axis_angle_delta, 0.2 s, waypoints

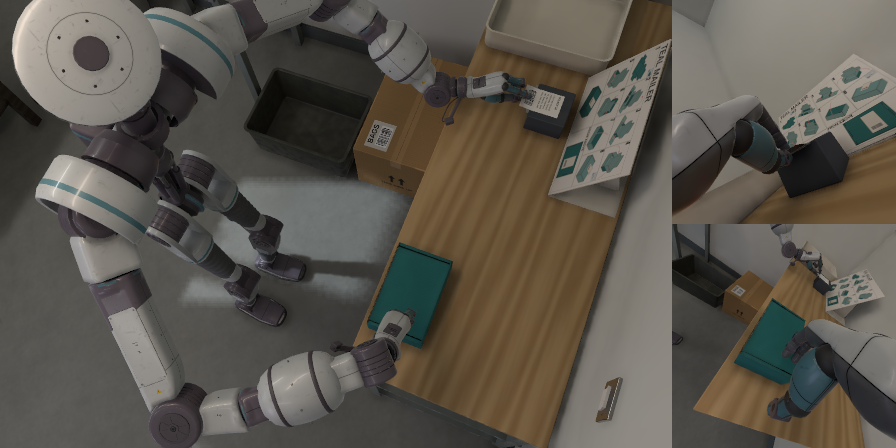R 639 -161 930, 4 -11 -99, 9 99 -11, 83, tips 21 6 153, 30 110 154, 5 110 155. L 730 666 864, 84 29 -47, -44 -14 -89, 0, tips 22 -49 153, 25 -67 155, 9 -54 84. Base. Camera 783 -402 2535, -23 28 -93, 91 39 -11

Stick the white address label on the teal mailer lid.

right position: 0.0 0.0 0.0; gripper: 8.3; thumb: -0.1 0.0 0.0; index: 0.0 0.0 0.0; middle: 0.0 0.0 0.0
left position: -0.2 0.0 0.5; rotation: -0.10 0.99 -0.11 0.2; gripper: 0.1; thumb: 0.1 -1.0 -0.3; index: 0.2 1.3 -0.4; middle: 0.0 0.0 -0.4
base: 0.0 0.0 0.0
